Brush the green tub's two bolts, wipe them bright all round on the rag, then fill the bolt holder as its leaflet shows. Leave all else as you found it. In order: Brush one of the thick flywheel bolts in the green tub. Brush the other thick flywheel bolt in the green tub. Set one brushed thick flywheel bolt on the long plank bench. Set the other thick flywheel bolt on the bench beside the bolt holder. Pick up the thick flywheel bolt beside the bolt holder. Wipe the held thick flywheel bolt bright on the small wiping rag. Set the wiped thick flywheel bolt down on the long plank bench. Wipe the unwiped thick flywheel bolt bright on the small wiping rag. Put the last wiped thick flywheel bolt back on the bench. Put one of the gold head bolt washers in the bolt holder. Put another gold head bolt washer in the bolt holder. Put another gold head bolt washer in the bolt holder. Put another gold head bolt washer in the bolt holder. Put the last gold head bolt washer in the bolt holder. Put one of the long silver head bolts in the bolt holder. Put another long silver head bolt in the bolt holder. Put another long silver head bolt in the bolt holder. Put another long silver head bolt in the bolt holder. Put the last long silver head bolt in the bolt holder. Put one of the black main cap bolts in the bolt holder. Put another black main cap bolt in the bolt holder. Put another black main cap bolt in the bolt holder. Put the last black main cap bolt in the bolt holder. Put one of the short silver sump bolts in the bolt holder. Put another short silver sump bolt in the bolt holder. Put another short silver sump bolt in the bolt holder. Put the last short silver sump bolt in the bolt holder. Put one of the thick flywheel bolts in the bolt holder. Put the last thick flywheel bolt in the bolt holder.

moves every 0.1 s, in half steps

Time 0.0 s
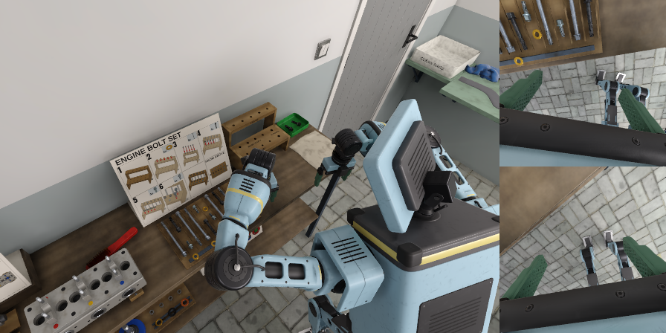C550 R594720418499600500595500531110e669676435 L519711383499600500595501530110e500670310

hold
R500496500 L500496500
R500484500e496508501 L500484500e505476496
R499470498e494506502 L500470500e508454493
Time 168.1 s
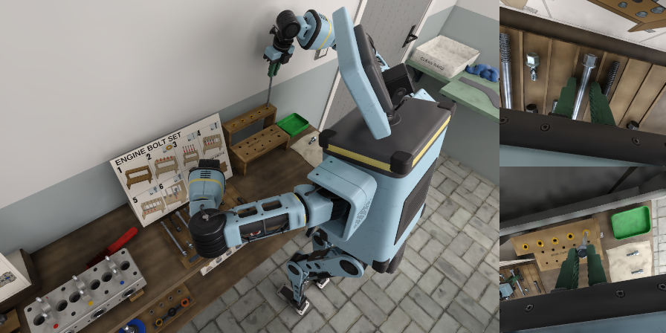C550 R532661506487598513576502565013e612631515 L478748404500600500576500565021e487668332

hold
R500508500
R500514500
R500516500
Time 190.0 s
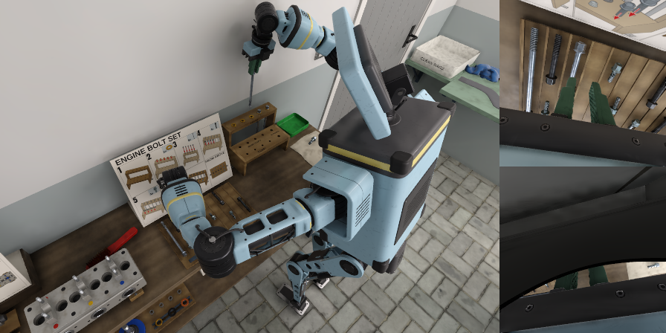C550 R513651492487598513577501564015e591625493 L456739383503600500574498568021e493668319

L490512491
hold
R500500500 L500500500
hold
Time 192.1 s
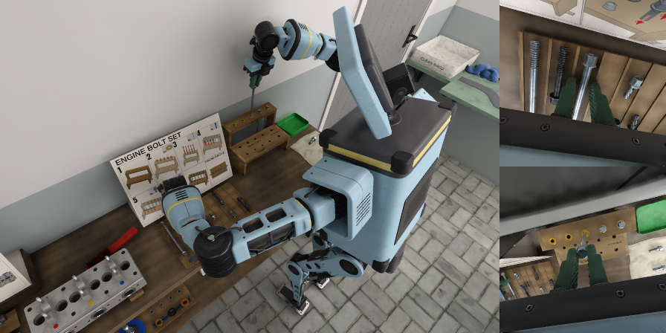C550 R515665490488598513577501564015e594631500 L453748382500600499576501565021e492670320

hold
R500514500 L500500500500500500479
R500532500
R500552500e503518514
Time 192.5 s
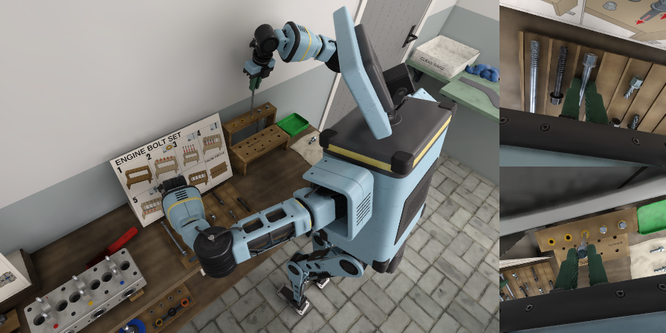C550 R515668490488598513577501564015e594633501 L453748382500600499576501565009e492670320

R500564500
R499570498
R500570500 L500498500
R502570499 L500486500
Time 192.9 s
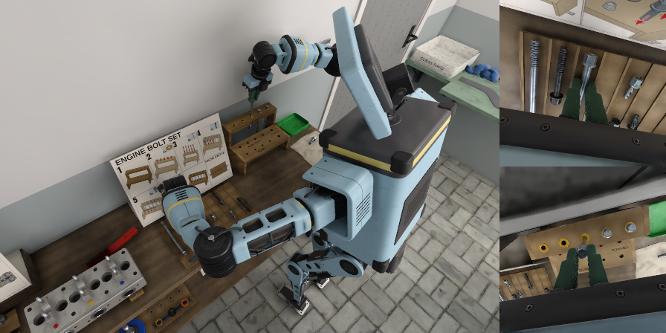C550 R514683490488598513577501564015e595640505 L453748382500600499576501565009e492670320

R502570499 L501468502
R501568497 L510444516507506502500
R502562499e500524506 L522430530516516503500
R502546499 L539430554526528507500
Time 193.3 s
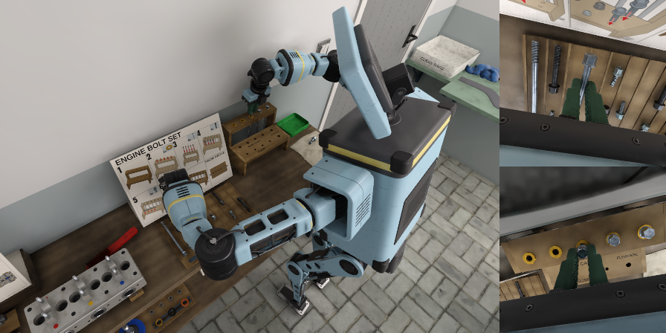C550 R515698490488598513577501564015e595647507 L455737386498600505580498560009e493667317

R501528497 L555436576536538510500
R501514497 L563440584540542511500
R501504497499500498510 L563440585542542510500
R501504497 L563438585543542512500
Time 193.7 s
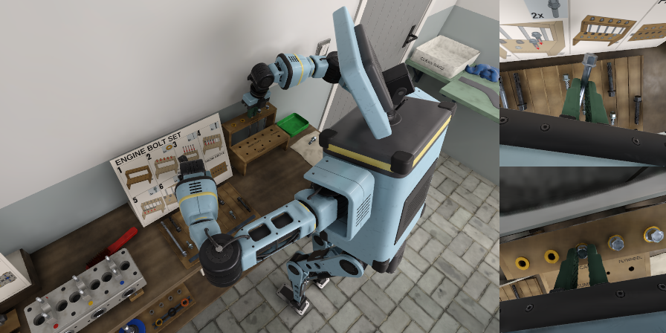C550 R515702490488598513577501564019e595649507 L468724404496594534594492532009e496664312

R499500498 L563438585543542512500
R500486500 L565438585541544513500
R498472494497498503505 L567436584540544511500
R487458471489488510500 L565438578540540511500e491498512
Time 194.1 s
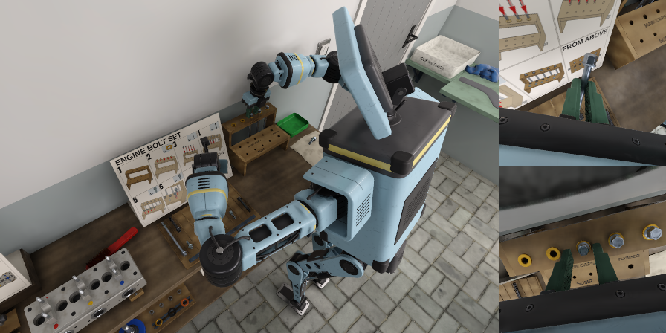C550 R514699489487598512576502565030e595648507 L482710422504579561600497498009e496664313

R474452446482476520500 L558444570538536510500e489496517
R466454425475470526500 L542458551528528507500
R462458414470466528500 L527474533517518505500
R463462409469462531500 L513488517509508501500
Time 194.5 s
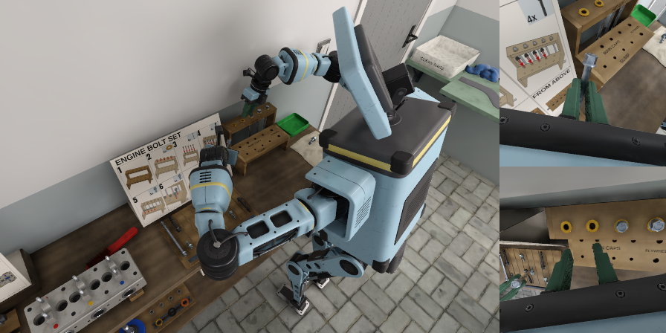C550 R508689474470595490558527577030e595649508 L492701434514565575597505477009e494664316

R463462409467462531500e496528499
R464460409467464531500
R465462411469466531500
R470486419477472523500
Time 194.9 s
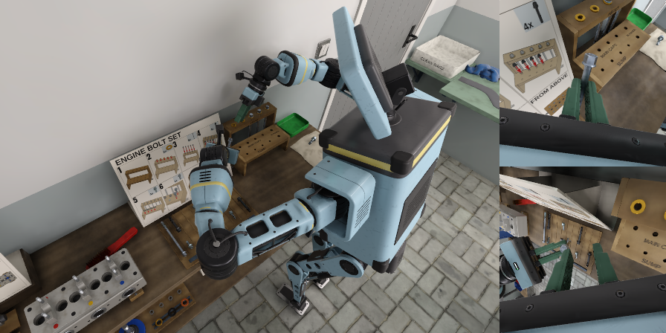C550 R500681454456580458527556579030e593656506 L492700435515564575597505476009e494664317

R478510434485482516500
R484522455492492507500
R491524476
R498514488
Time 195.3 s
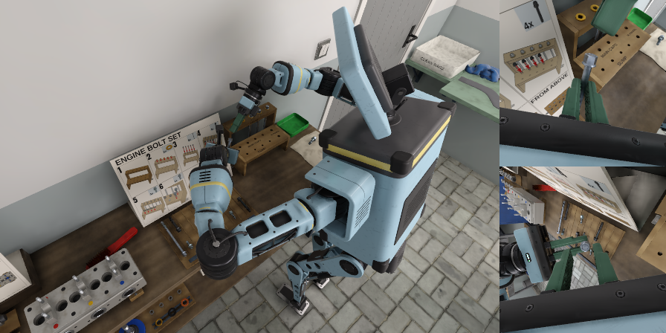C550 R496684443455573449516563576030e589663502 L492700435515564575597505476009e494664317

R501506497
hold
hold
R495512493
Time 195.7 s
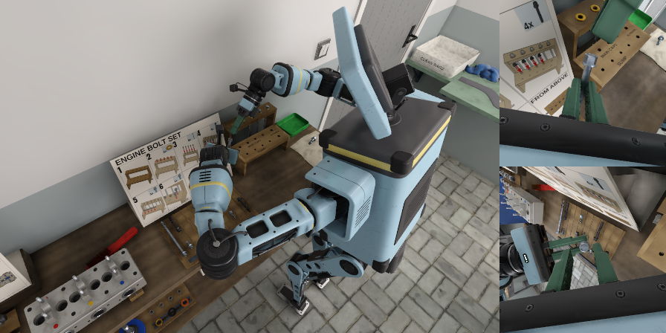C550 R496685443455573449516563576030e589663502 L492700435515564575597505476009e494664317

R493524486
R493528481
R494520483
R497512491
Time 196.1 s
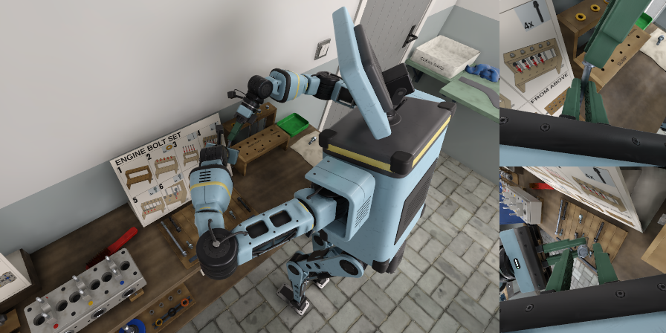C550 R495690439455573449516563576030e588666500 L492700435515564575597505476009e494664317

Re501496502
hold
hold
hold
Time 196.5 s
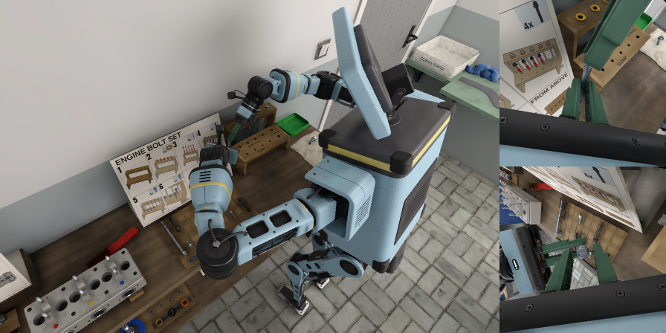C550 R495690439455573449516563576030e588665500 L492700435515564575597505476009e493665317

R500500500500500500470
R500500500
hold
hold
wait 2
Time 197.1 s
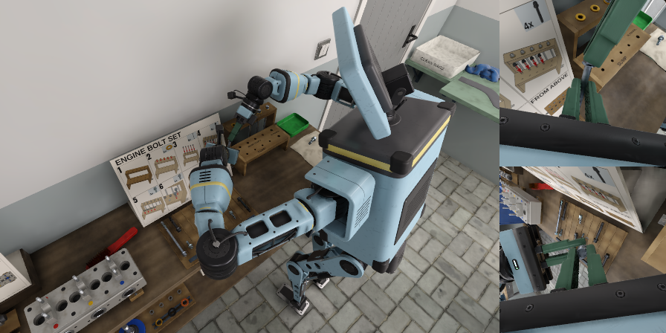C550 R495690439455573449516563576013e588665500 L492700435515564575597505476009e493665317

L500500500500500500517
hold
hold
hold
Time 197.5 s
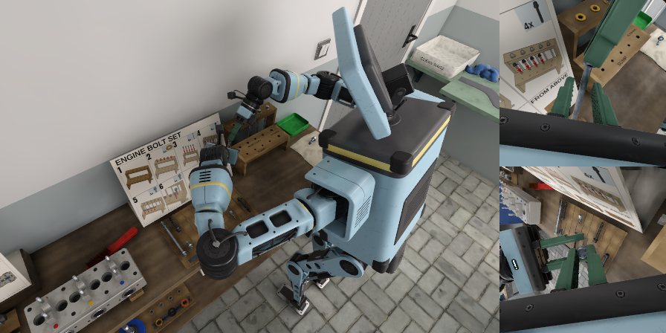C550 R495690439455574449516562576013e588665500 L492700435515564575597505476026e493665317

L500496494
L498486482
R501492504 L486490461494494500495
R502478510504502499500 L472506434484486497500
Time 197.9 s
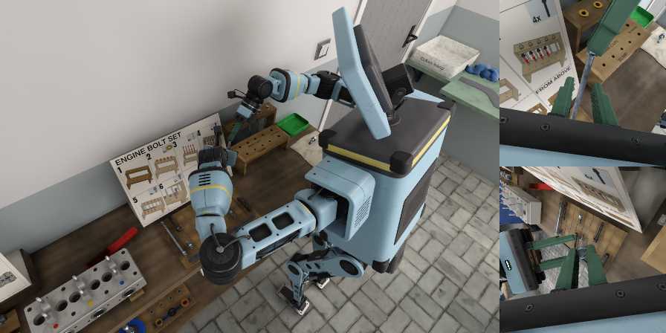C550 R495689440455574450516562577013e588665500 L490699428513566574598504479021e496663313

R504456522509506497500 L460528414476476494500
R507430536514508493500 L454548408471470489500
R508414546517510489500 L449558408469466490500
R508404550519512489500e502412487 L447562409467466491500
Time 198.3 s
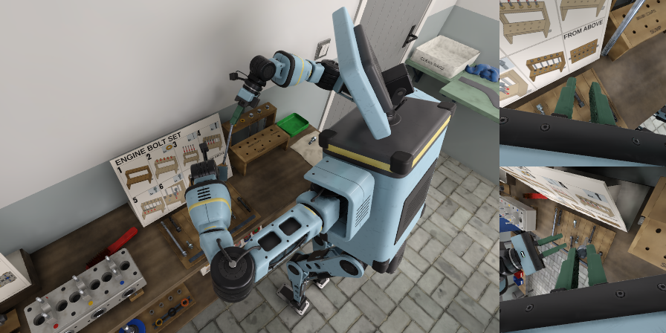C550 R496674448457582461525552582013e588653500 L479709408502580559600495502021e503660303

R509400554519514489500e504410482 L449562406466466489500
R510398556521514488500e502416471 L450560405466466489500
R511410566525516487500e502422465 L450560405465466492500
R514428584532520484500e502424459 L450560405465466492500
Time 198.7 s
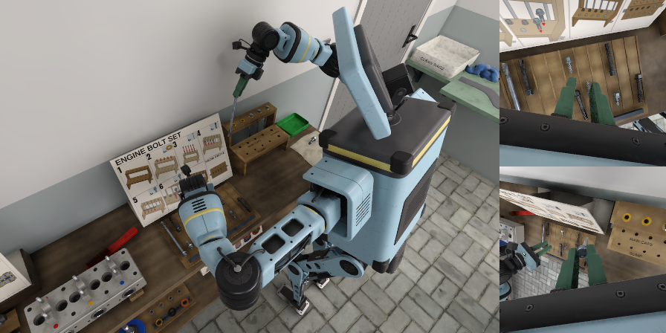C550 R499653462462591482539533586013e588634494 L469722387496593537595492530021e506659300

R519454599539524479500 L450558403467466491500
R522482607542526476500 L452560405467466491500
R518504589534520481500 L456558408467466491500
R511516553520512491500 L456552414469468492500
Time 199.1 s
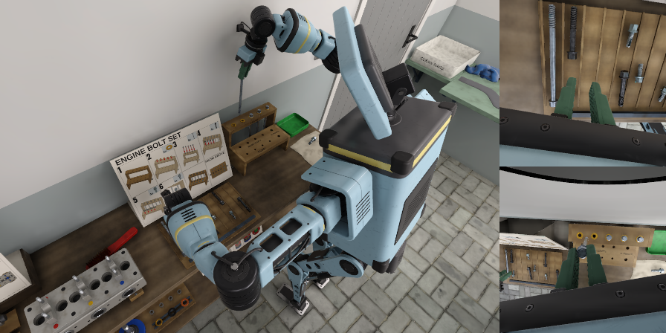C550 R503650482476596512556504583013e587625486 L458735366497599512583496555021e506660300

R505520526511506494500 L465542428474474493500
L476528451482482496500
L486516473490490497500
L496506489
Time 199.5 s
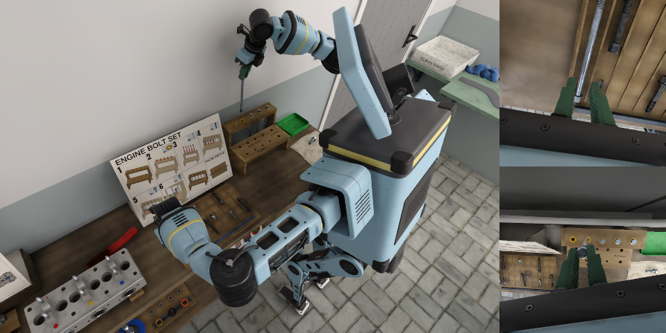C550 R503652484478596515557500582013e587626487 L454741356500600500576500565021e504662302

hold
hold
hold
R500500500
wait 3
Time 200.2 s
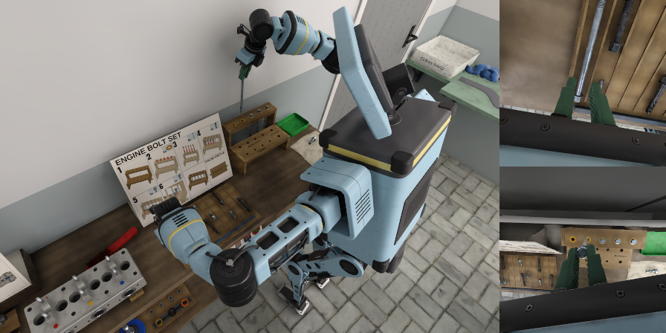C550 R503652484478596515557500582013e587626487 L454741356500600500576500565021e504662302

R504510499 L497508503
R507520495501500502500 L495516504
R509528495 L496526506498500501500
R509532497 L495528504
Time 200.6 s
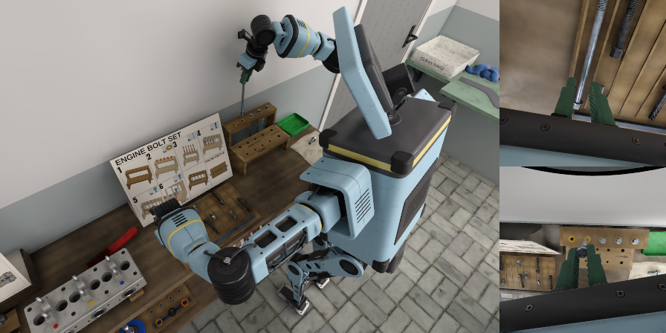C550 R505657483477596515557501582013e589628491 L453745357500600499576500565021e502663304

R508530497498500501500e510510522 L498526501
R504522499e505504513 L500518500
R501510497 L500510500
hold
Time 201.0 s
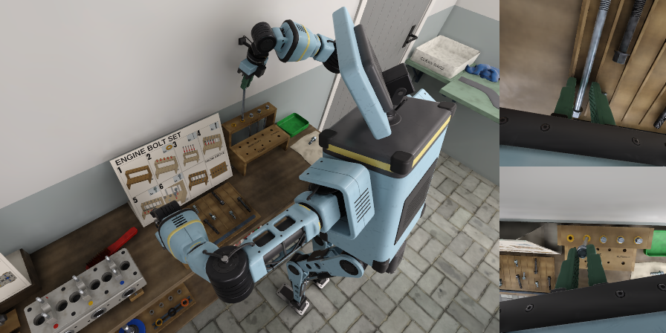C550 R505661482476596515557501582013e590629494 L453748357500600499576501565021e501664305

hold
L500500500
hold
R500506500
R503512501
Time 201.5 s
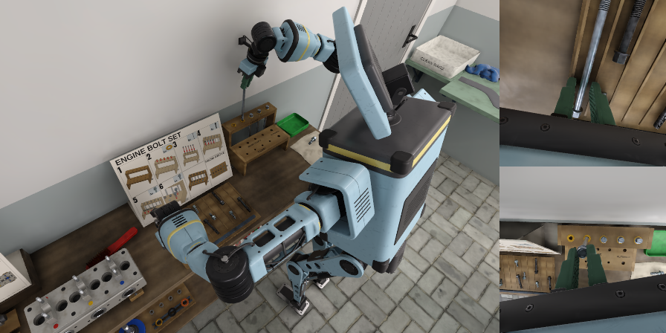C550 R505661482476596515557502582013e590630494 L453748357500600499576501565021e502664305

R503516501
R500514500
R500508500
R500502500
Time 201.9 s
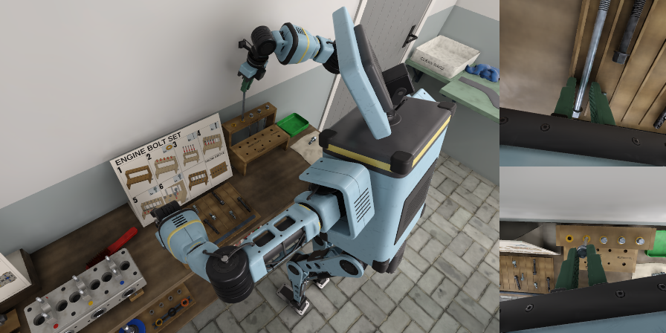C550 R506664483476596515557502582013e590631496 L453748357500600499576501565021e502664305

hold
hold
R500514500 L500500500500500500479
R500532500
R500552500
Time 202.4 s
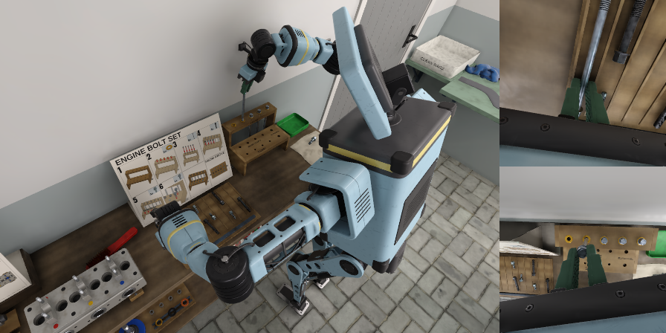C550 R506668482476596515557501582013e590633497 L453748357500600500576501565009e502664305

R500564500
R500570500e502530516
R502572499e504528516 L500498500
R502570499 L500482500
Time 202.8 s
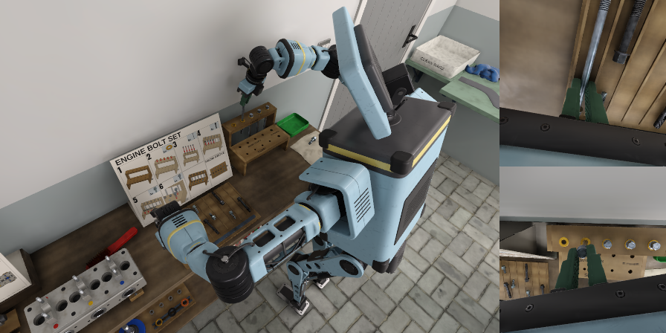C550 R505683482476596515557502582013e591640500 L453748357500600499576501565009e502664305

R501570502 L501464504502498499500
R502568499 L516444522502488493500
R502564499 L534432545500476483500
R501546502 L549436569499462473500
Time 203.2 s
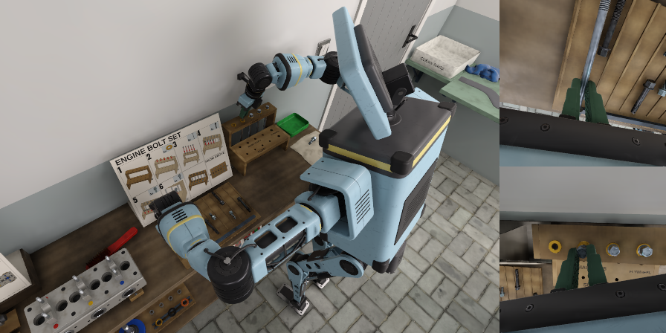C550 R505697482476596515557502582013e591648503 L456737362505600500570496572009e502663305

R501530502 L561446591500452466500
R503514501 L568450599501448461500e468508546
R503504501502500499512 L568450599501446461500
L567448601501446461500
